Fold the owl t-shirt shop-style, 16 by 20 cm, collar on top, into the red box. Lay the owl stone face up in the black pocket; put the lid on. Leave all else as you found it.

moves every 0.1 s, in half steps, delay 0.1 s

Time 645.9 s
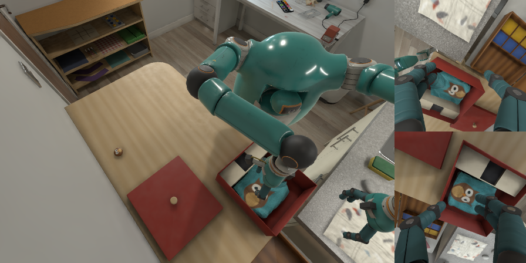C560 R553645290499600498536502593054t500464645i512536646m488535646e504594347 L615643264500600500464500407091t500555645i512447647m488447647e670587314

R423506533
R421506532500500502500
R421506532498500502500
R421506532
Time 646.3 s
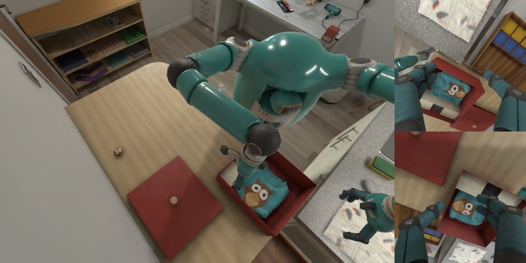C560 R537647297499600497537503593060t500461646i512538646m488538646e490595356 L615643264500600500464500407091t500555645i512447647m488447647e670587314

R417508534500502500500
R417508534500502500500
R415508533
R415506533e460500562
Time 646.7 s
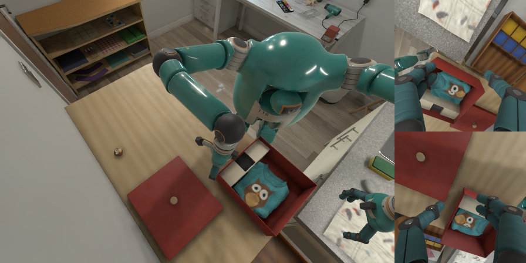C560 R519648304499600496538504592060t500461646i512538646m488538646e478596369 L615643264500600500464500407091t500555645i512447647m488447647e670587314

R412508535500502502500
R413508533
R411512533500502500500
R411512533
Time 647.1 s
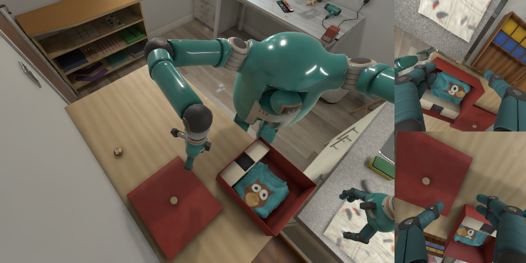C560 R499650311498600495539505592060t500461646i512538646m488538646e470597382 L615643264500600500464500407091t500555645i512447647m488447647e670587314

R411512533
R411512531500502500500
R411514531
R411514529500502500500
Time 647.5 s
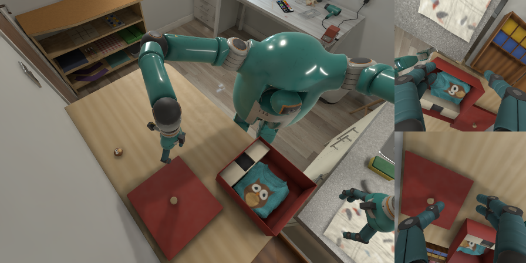C560 R480652318498600495540505592060t500461646i512538646m488538646e465599394 L615643264500600500464500407091t500555645i512447647m488447647e670587314

R414516527
R416518527502502500500
R418518528
R420518524500502500500
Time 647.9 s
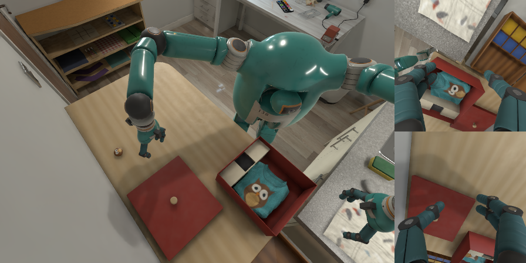C560 R461656324499600495541505591060t500461646i512538646m488538646e463601402 L615643264500600500464500407091t500555645i512447647m488447647e670587314

R423520523e498500512
R427520521500502502500
R431520520500502502500
R434522519
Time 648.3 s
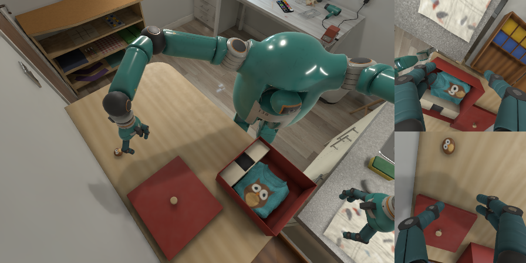C560 R444660329498600495542505591060t500461646i512538646m488538646e462602405 L615643264500600500464500407091t500555645i512447647m488447647e670587314

R438522515
R443524514
R447530513500502500500
R451534512
